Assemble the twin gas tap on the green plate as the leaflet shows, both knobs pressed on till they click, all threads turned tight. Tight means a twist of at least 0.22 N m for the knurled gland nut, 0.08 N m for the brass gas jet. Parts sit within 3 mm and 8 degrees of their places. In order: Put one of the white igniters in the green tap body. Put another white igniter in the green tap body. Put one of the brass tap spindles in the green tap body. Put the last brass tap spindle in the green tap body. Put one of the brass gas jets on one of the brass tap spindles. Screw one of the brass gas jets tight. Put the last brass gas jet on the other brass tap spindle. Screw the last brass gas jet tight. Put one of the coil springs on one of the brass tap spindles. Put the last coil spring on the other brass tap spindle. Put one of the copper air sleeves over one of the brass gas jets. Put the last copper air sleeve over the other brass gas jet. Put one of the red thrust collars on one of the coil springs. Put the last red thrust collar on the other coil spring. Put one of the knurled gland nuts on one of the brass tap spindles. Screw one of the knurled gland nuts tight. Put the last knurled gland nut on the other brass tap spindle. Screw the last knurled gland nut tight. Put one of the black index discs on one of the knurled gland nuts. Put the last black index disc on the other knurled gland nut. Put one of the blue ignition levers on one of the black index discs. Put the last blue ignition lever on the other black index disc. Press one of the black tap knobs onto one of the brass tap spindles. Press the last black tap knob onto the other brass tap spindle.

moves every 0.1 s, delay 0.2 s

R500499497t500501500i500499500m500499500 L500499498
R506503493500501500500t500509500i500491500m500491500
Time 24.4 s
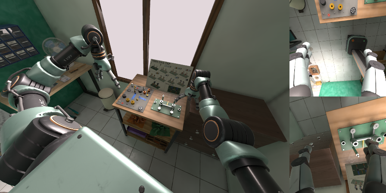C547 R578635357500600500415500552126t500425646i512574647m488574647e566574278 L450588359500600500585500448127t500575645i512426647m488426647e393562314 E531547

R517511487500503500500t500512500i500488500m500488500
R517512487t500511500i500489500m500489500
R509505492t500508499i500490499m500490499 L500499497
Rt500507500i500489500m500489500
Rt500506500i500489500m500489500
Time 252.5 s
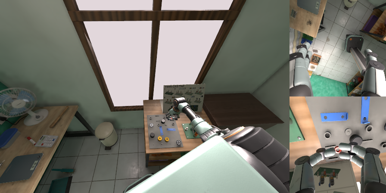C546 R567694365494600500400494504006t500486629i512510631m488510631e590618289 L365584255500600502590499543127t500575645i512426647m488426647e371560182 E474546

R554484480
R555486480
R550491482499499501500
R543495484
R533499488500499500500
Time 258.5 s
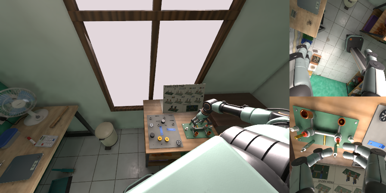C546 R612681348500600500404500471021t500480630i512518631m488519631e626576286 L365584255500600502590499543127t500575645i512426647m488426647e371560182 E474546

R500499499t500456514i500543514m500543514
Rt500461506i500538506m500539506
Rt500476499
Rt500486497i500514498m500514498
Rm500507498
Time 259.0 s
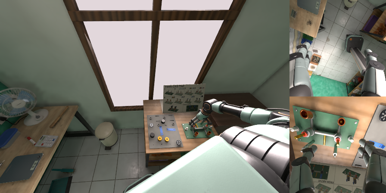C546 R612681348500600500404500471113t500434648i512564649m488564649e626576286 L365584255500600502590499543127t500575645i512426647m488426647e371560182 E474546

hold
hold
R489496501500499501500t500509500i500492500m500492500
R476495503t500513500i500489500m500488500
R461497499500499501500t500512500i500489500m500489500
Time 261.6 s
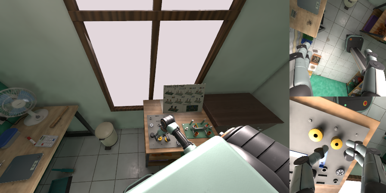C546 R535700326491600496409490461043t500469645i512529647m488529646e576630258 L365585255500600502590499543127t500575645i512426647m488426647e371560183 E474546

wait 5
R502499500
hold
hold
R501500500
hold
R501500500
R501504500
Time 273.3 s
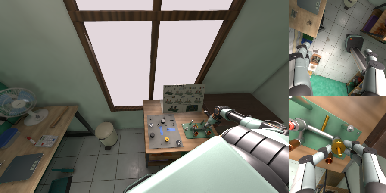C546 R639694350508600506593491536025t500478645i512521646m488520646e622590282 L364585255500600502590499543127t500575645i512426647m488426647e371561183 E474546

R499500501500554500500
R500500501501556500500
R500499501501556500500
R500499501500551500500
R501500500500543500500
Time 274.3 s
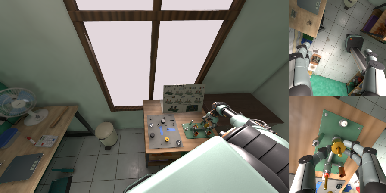C546 R639694350506600493543491410025t500479645i512521646m488520646e615596288 L364584255500600502590499543127t500575645i512426647m488426647e371560182 E474546

R501498500498497502500t500505499i500496499m500497499
R501498500499495502500t500499500i500501500m500501500
R501498500500490501500t500498500i500502500m500502500
R500498499500476500500t500497500i500502500m500503500
R500497499500461500500t500496500i500503500m500503500
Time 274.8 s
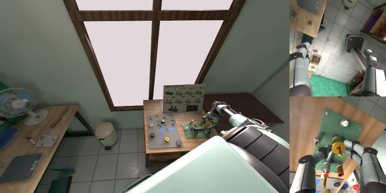C546 R639693350504600491551490414029t500477645i512523647m488522647e614597289 L365584255500600501590499543127t500575645i512426647m488426647e371560182 E474546

R499497498500451500500m500503500
R499497498500447500500
R500496498500446500500m500502500
R500495498500446500500t500499500i500501500
R500495497500446500500
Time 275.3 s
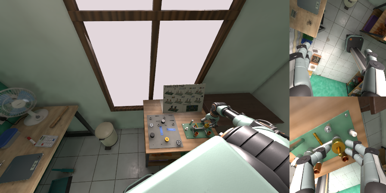C546 R639692350510599498598490486036t500473645i512526647m488526647e619593285 L365584255500600502590499543127t500575645i512426647m488426647e371560182 E474546

R500496497500447501500t500499500
R501496498500447501500
R501496498500447500500
R501497498500449500500
R501497499500451500500
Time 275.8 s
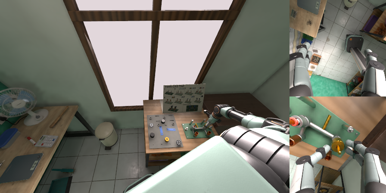C546 R639690350507600507565490576037t500472645i512527647m488527647e624585282 L364584255500600502590499543127t500575645i512426647m488426647e371560183 E474546

R501498499500453500500
R502499498500452500500
R502500499500453500500
R501500499500453500500
R501501499500453500500
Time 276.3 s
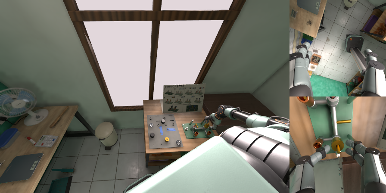C546 R639690350499600510480490598037t500472645i512527647m488527647e625584282 L364584255500600502590499543127t500575645i512426647m488426647e371560183 E474546

R501502499500453500500
R501502500500453500500
R501502500500452500500
R501502500500451500500
R501503500500449500500
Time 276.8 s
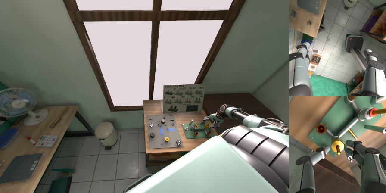C546 R639691350491599505412490546037t500472645i512527647m488527647e621590284 L364585255500600502590499543127t500575645i512426647m488426647e371561183 E474546

R501503500500449499500
R500502500500449499500
R500501500500447500500
R499501500500449500500t500505500i500495500m500494500
R499500500500457500500
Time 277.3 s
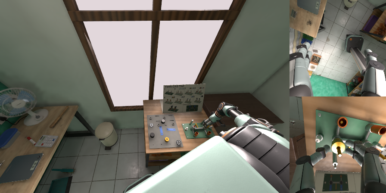C546 R640693350491600497408490463037t500472645i512527647m488527647e616595289 L364584255500600502590499543127t500575645i512426647m488426647e371560182 E474546

R500500500500470500500t500505500i500495500
R500499500500485500500t500505500i500495500m500494500
R500499499500498499500t500501500i500499500m500498500
R501499499500504499500t500506498i500495498m500495498
R501499499501512500500t500511496i500492497m500492497
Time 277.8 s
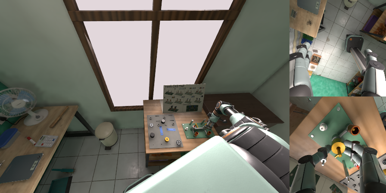C546 R639693350494599492443490418028t500477646i512522647m488521647e612597292 L365584255500600502590499543127t500575645i512426647m488426647e371560182 E474546

R501499498501528500500t500514495i500490496m500490496
R501499498500542500500
R501499498500551500500m500489497
R501499497500554500500i500490498
R500498497500554500500
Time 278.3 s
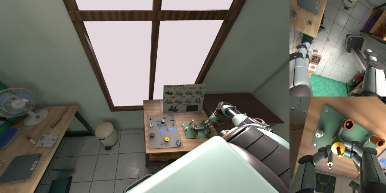C546 R640693350491600496411490455026t500478645i512521646m488520646e614596290 L365584255500600501590499543127t500575645i512426647m488426647e371560182 E474546

R500498497500553500500
R499499497500552501500
R499499497500551501500
R499499497500549500500
R498499498500549500500
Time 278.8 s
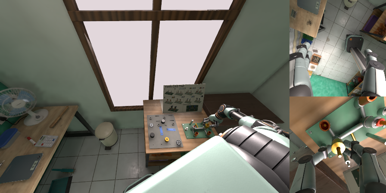C546 R639693349492600506418490557025t500478645i512521647m488520647e620592284 L364584255500600501590499543127t500575645i512426647m488426647e371560182 E474546

R498499498500548500500
R498499498500548500500
R498499499500548500500
R498499499500549500500
R498499499500549500500
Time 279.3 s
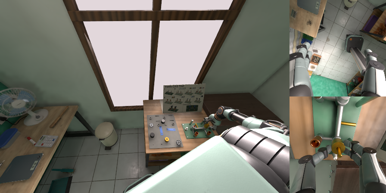C546 R639693349500600509495491599025t500478645i512521647m488520647e622589281 L364584255500600501590499543127t500575645i512426647m488426647e371560182 E474546

R498499500500549500500
R498499500501550500500
R498499500501552500500
R498499501500553500500
R499499501500553500500
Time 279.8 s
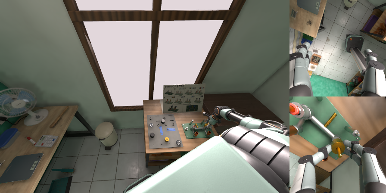C546 R639693350508599506577490563025t500478645i512521647m488520647e622590282 L364584255500600502590499543127t500575645i512426647m488426647e371561183 E474546

R499499501500554500500
R500499501500554500500
R500499501501555500500
R500499501501555500500
R501499501500554500500
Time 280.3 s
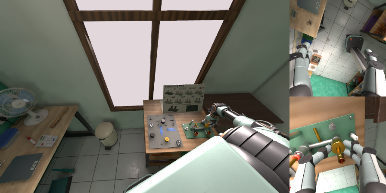C546 R639694350509600496594490467025t500478645i512521647m488520647e617595286 L364585255500600502590499543127t500575645i512426647m488426647e371561183 E474546

R501499501500548500500
R501499500500539500500
R501499500500523500500
hold
hold
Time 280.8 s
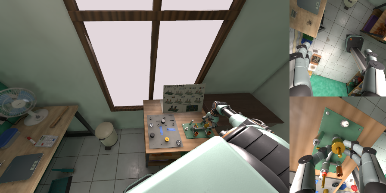C546 R639694350504599491546490412025t500478645i512521647m488520647e614597289 L365584255500600502590499543127t500575645i512426647m488426647e371560183 E474546

R500499500501499500500t500511497i500491497m500491497
R500499500500497500500t500504499i500496499m500496499
R500499500500495500500t500499500i500501500m500501500
R500499500500491500500t500498500i500502500m500502500
R500498499500476500500t500497500i500503500m500503500
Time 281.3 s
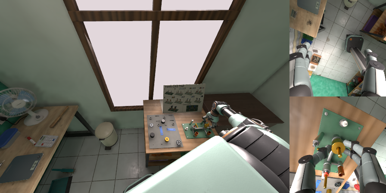C546 R639694350504599491547490412027t500478645i512522647m488521647e613597290 L364584255500600502590499543127t500575645i512426647m488426647e371560183 E474546

R500498499500460500500t500496500i500504500m500504500
R500498498500451500500i500504500m500505500
R499497497500447500500t500497500
R499496497501446500500m500502500
R500495497500446501500
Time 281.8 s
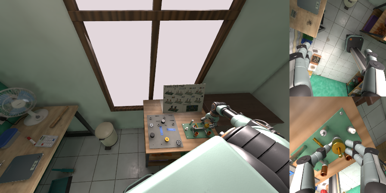C546 R639693350509599495590490457036t500473645i512526647m488527647e616596287 L365584255500600501590499543127t500575645i512426647m488426647e371560182 E474546

R501495497500445501500
R500495498500445500500m500499499
R500496498500446500500
R501496498500448500500
R502497498500450500500
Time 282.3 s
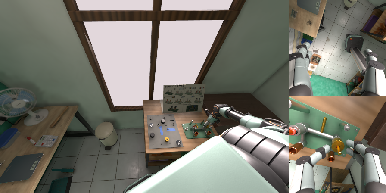C546 R638691350509599505583490554038t500472645i512527647m488527647e622588282 L364584255500600502590499543127t500575645i512426647m488426647e371560183 E474546

R502498498500452500500
R501498499500452501500
R501499499500452500500
R502500499500453500500
R502500499500454500500
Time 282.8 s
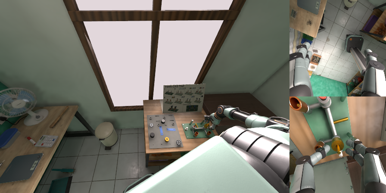C546 R639690350500600510497490599038t500472645i512527647m488527646e625584282 L364584255500600502590499543127t500575645i512426647m488426647e371560183 E474546

R501501499500454500500
R501502499500453500500
R501502500500453500500
R501502500500452500500
R501502500500451500500
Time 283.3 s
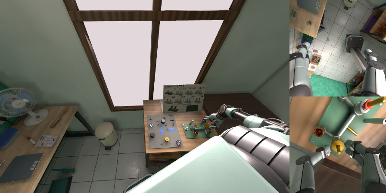C546 R639691350492599506422490561038t500472645i512528647m488527646e622589284 L364584255500600502590499543127t500575645i512426647m488426647e371560183 E474546

R500503500500449500500
R500502500500448499500
R500502500500447499500
R500502501500446500500
R499501501500449500500t500505500i500494499m500496500
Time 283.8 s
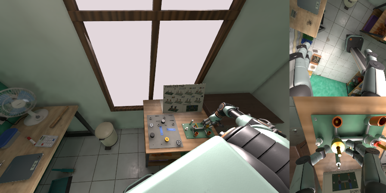C546 R640693350490600498402490481038t500472645i512528647m488527646e617594288 L364584255500600502590499543127t500575645i512426647m488426647e371560182 E474546

R500500500500458500500
R500500499500469500500t500505500i500494500
R500499499501485500500t500505500i500495500m500496500
R500499499501497500500t500501500i500501500m500496500
R501499499500504500500t500499500i500501500
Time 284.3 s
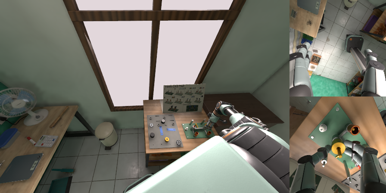C546 R640694350494599492443490418029t500476646i512523647m488523646e612597292 L365584255500600501590499543127t500575645i512426647m488426647e371560182 E474546

R500499499500512500500t500505499i500496499m500498500
R501499499500528500500t500510497i500492498m500495498
R501499498500542500500
R501499497500551500500i500493498m500495498
R500499497500553500500t500509497i500492498m500494498
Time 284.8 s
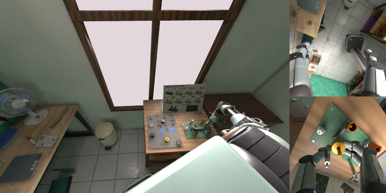C546 R640694350492599494421490439026t500478645i512522647m488522646e613597292 L365585255500600501590499543127t500575645i512426647m488426647e371560182 E474546

R500499497500552500500
R500499497500552500500t500510497
R499499498500552500500t500511496i500491497m500493498
R499499498500551500500m500492498
R499499498500550500500t500512496i500490497
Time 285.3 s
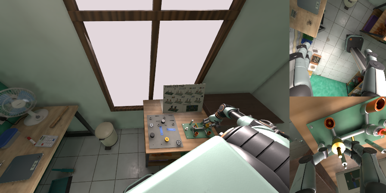C546 R640694350492600504409491541025t500479645i512521646m488521646e619593285 L365584255500600502590499543127t500575645i512426647m488426647e371560182 E474546

R499499498501549500500
R498499499501548500500
R498499499500548501500
R498499499500548501500
R498499500500548500500
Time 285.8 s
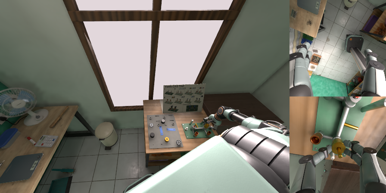C546 R639694349498600510478490597025t500479645i512521646m488521646e622589282 L364584255500600502590499543127t500575645i512426647m488426647e371561183 E474546

R498499500500548500500
R498499500500548500500
R499499500500549500500
R499499501501551500500
R499499501501552500500
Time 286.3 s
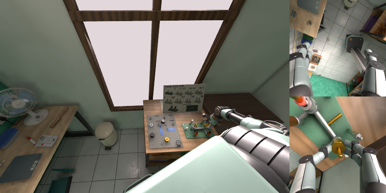C546 R639694350506600507556491582025t500479645i512521646m488521646e622589282 L364584255500600502590499543127t500575645i512426647m488426647e371561183 E474546

R500499501500554500500
R500499502500555500500
R500499502500556500500
R501499501500555500500
R501499501500555500500
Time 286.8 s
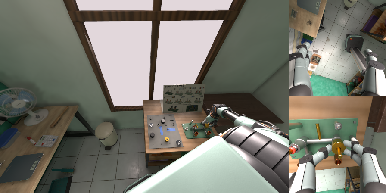C546 R639694350509600498599490488025t500479645i512521646m488521646e618595285 L364585255500600502590499543127t500575645i512426647m488426647e371561183 E474546

R501499501500554500500
R501499501500547499500
R501499500500539499500
R501499500501523500500
R501499499501509500500
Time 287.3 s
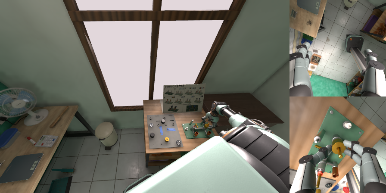C546 R639694350505599491551490414025t500479645i512521646m488521646e613598290 L364584255500600502590499543127t500575645i512426647m488426647e371560183 E474546

hold
R501499499500500500500
hold
Rt500510497i500491498
R500499500500499500500t500504499i500496499m500497499
